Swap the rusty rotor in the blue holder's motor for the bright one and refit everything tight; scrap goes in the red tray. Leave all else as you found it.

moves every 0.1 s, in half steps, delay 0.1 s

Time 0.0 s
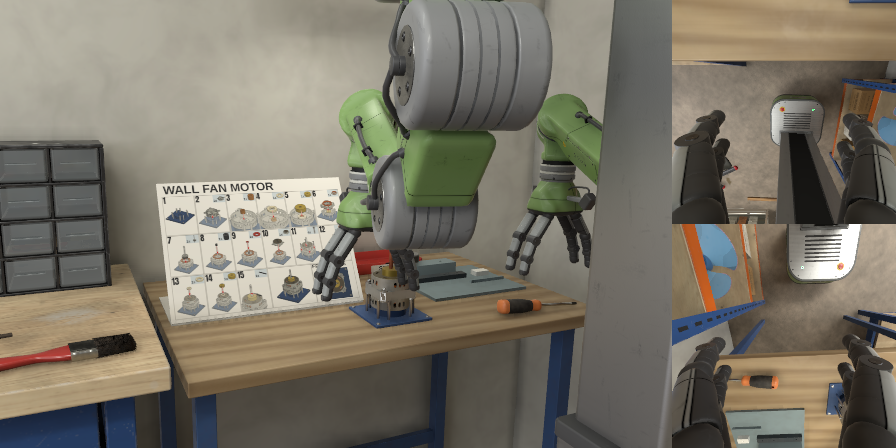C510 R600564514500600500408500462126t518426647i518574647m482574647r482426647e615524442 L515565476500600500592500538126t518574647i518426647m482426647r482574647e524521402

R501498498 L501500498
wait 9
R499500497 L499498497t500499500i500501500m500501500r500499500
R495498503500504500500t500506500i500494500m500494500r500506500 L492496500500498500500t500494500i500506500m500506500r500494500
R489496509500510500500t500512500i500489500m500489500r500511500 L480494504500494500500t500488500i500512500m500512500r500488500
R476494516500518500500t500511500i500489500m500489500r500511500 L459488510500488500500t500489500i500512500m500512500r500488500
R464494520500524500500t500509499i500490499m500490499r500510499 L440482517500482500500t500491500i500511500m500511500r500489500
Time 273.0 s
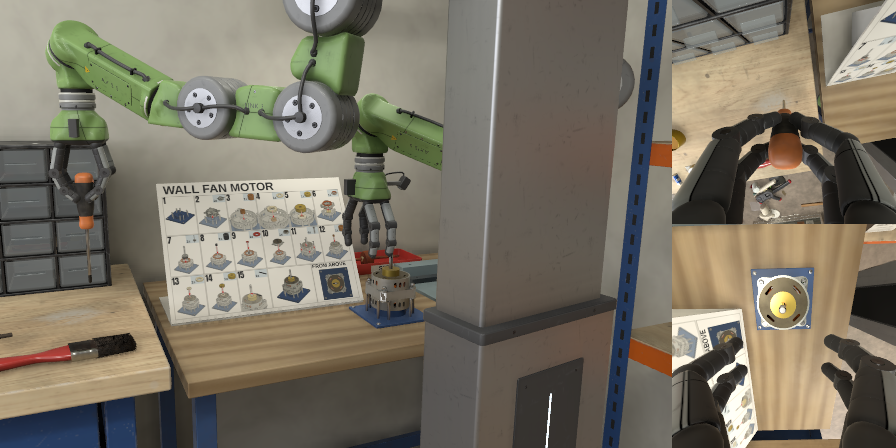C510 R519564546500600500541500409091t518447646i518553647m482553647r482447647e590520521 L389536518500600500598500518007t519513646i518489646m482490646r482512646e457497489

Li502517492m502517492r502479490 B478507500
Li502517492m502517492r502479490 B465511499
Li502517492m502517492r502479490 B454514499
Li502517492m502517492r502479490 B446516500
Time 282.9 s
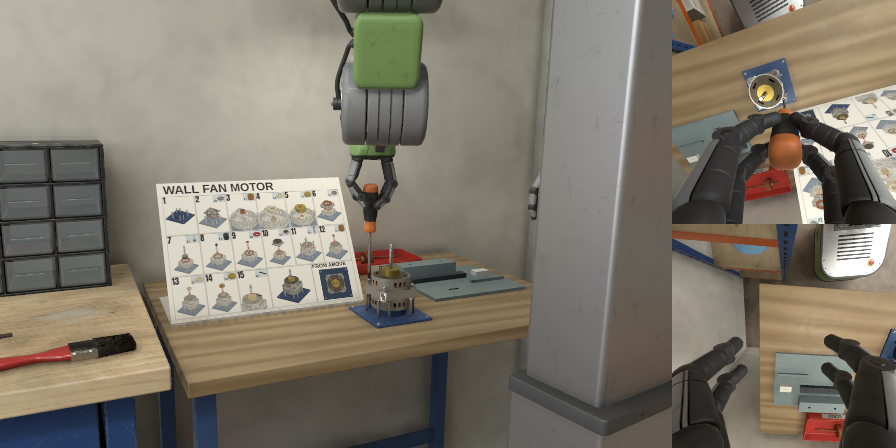C510 R625552575500600500413499451091t518447646i518553647m482553647r482447647e608509503 L520544556500600500401500490007t519512646i518489646m482490646r482512646e518490479

L500504496500518500500i502517492m502517492r502479490
L497504496500560500500i502517492m502517492r502479490e501502503
L497504496500596500500i502517492m502517492r502479490
L498504495500610500500i502517492m502517492r502479490e499500502
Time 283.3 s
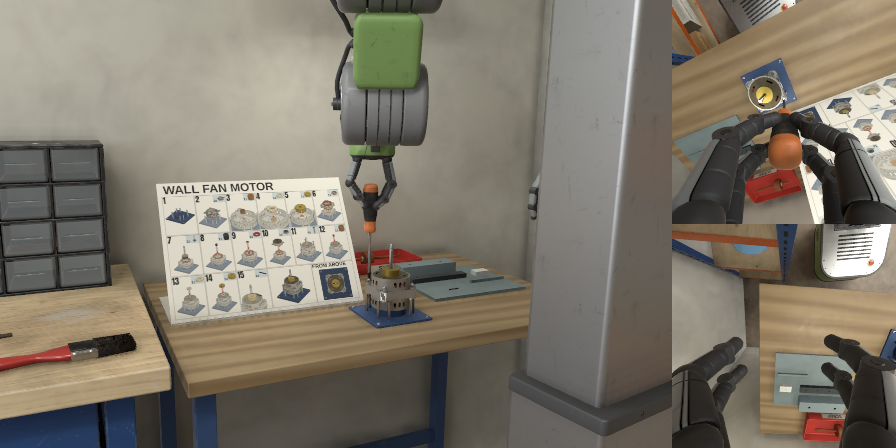C510 R625552575500600500413500451091t518447646i518553647m482553647r482447647e608510503 L520544556500600500402500518007t519512646i518489646m482490646r482512646e518490479

L500504496500612500500i502517492m502517492r502479490e501504503
L499504497500614500500i502517492m502517492r502479490
L499504497500614500500i502517492m502517492r502479490e501500503
L500504496500614500500i502517492m502517492r502479490e501504503
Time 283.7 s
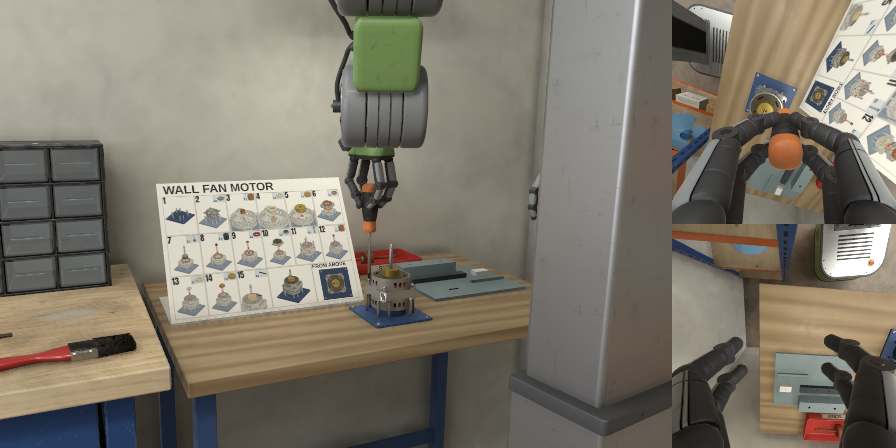C510 R625552575500600500413499451091t518447646i518553647m482553647r482447647e608510503 L520544556500600500447500584007t519512646i518489646m482490646r482512646e518489479

Re501498503 L500504496500614500500i502517492m502517492r502479490e501508503
L499504497500612500500i502517492m502517492r502479490e501504503
L500504496500612500500i502517492m502517492r502479490e501500503
L500504496500614500500i502517492m502517492r502479490e501502503
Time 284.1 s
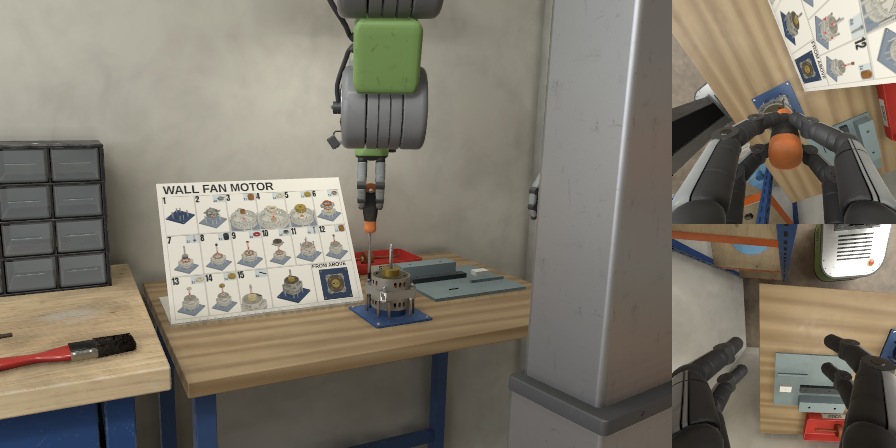C510 R625552575500600500413499451091t518447646i518553647m482553647r482447647e608510503 L520544556500600500526500597007t519512646i518489646m482490646r482512646e518490479

L500504496500614500500i502517492m502517492r502479490
Re501498503 L500504496500614500500i502517492m502517492r502479490e501504503
L500504496500614500500i502517492m502517492r502479490
L500504496500614500500i502517492m502517492r502479490
